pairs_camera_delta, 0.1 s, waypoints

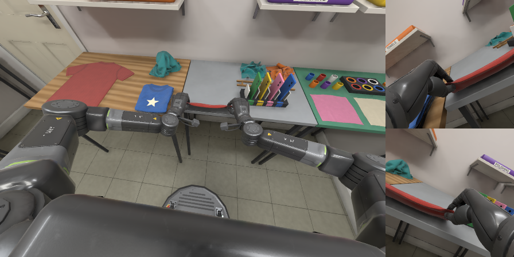R 186 -113 657, -16 -16 97, 10 -98 -15, 0, tips 15 39 125, 16 53 126, 7 44 67, -10 40 60, -21 41 54. L -25 -137 674, 23 -12 97, -10 98 14, 0, tips 15 -37 125, 17 -52 126, 7 -45 63, -10 -41 56, -22 -42 51. Base. Head 8 54. Camera 555, -1 -53 -85

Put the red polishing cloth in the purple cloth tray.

R: position x=-1 y=-43 z=-39 rotation rx=-6.1 ry=+1.8 rz=+0.7 thumb thumb_x=+1 thumb_y=+16 thumb_z=-6 index index_x=+3 index_y=-17 index_z=-6 middle middle_x=+0 middle_y=+0 middle_z=-4 ring ring_x=+0 ring_y=+1 ring_z=-3 little little_x=+0 little_y=+1 little_z=-3 | L: position x=-1 y=-43 z=-39 rotation rx=-5.6 ry=-0.3 rz=+0.8 thumb thumb_x=+1 thumb_y=-15 thumb_z=-5 index index_x=+2 index_y=+15 index_z=-6 middle middle_x=+0 middle_y=+0 middle_z=+0 ring ring_x=+0 ring_y=-2 ring_z=-1 little little_x=+0 little_y=+0 little_z=+0 | base forward=+1 left=+0 turn_left=+0.0 | head pan=+0.0 tilt=-0.1
